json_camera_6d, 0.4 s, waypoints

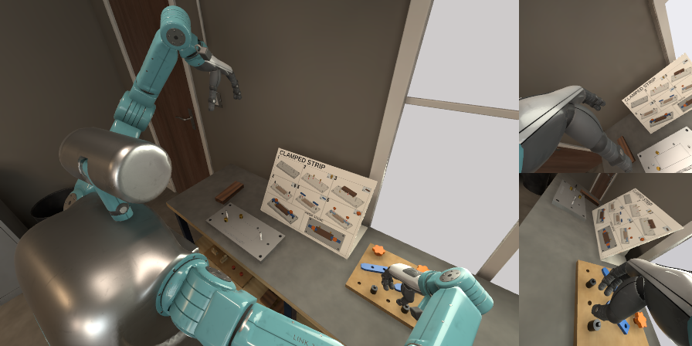R 382 340 659, 7 82 57, -20 -55 81, 28, tips 15 26 124, 24 69 125, 6 68 125. L -103 -217 700, 7 82 56, -58 49 -65, 96, tips 15 12 123, 21 -106 124, 4 -106 125. Base. Camera 760, -7 -82 -56
{"right": {"position": [0.382, 0.340, 0.659], "rotation": [-0.977, 0.168, -0.130, -0.202, -0.548, 0.812], "gripper": 0.028, "thumb": [0.015, 0.026, 0.124], "index": [0.024, 0.069, 0.125], "middle": [0.006, 0.068, 0.125]}, "left": {"position": [-0.103, -0.217, 0.700], "rotation": [0.809, 0.280, -0.516, -0.582, 0.494, -0.646], "gripper": 0.096, "thumb": [0.015, 0.012, 0.123], "index": [0.021, -0.106, 0.124], "middle": [0.004, -0.106, 0.125]}, "base": [0.000, 0.000, 0.000]}

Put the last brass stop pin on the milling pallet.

{"right": {"position": [0.450, 0.378, 0.627], "rotation": [-0.996, 0.091, -0.001, -0.052, -0.561, 0.826], "gripper": 0.028, "thumb": [0.015, 0.025, 0.125], "index": [0.024, 0.069, 0.125], "middle": [0.006, 0.068, 0.125]}, "left": {"position": [-0.103, -0.217, 0.700], "rotation": [0.810, 0.280, -0.516, -0.582, 0.494, -0.646], "gripper": 0.096, "thumb": [0.015, 0.012, 0.123], "index": [0.021, -0.106, 0.124], "middle": [0.004, -0.106, 0.125]}, "base": [0.000, 0.000, 0.000]}
